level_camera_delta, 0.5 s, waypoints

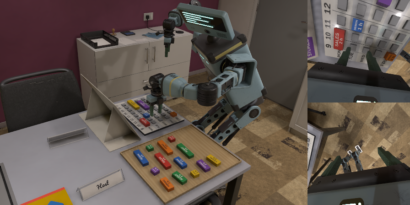R 128 715 2004, 1 100 -1, 16 1 99, 110. L 45 872 1408, 0 100 0, 81 0 59, 48. Base. Camera 945, 2 50 87, 100 -4 0

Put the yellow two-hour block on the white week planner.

R500500500500500500500 L628500348501499499500 B500500500
